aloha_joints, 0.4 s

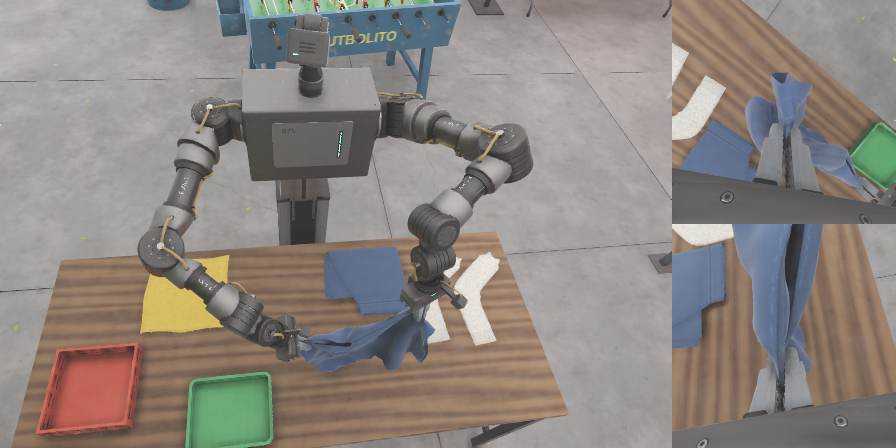R joints 79 22 -101 79 -44 13 55, 569 -47 1040, -3 57 -82, 100 6 1, 4. L joints 121 24 -122 97 -67 14 5, 597 227 1263, 21 5 -98, 41 -91 4, 5. Torso joints 942. Base. Camera 978 -104 2239, -56 13 -82, 12 99 8
[2.114, 0.411, -2.125, 1.685, -1.172, 0.236, 0.090, 0.04, 1.371, 0.390, -1.762, 1.384, -0.776, 0.232, 0.953, 0.04, 0.942, 0.000, 0.000, 0.000]

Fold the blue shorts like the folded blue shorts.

[2.083, 0.394, -2.112, 1.663, -1.237, 0.228, 0.328, 0.02, 1.477, 0.399, -1.769, 1.453, -0.909, 0.195, 1.033, 0.00, 0.942, 0.000, 0.000, 0.000]
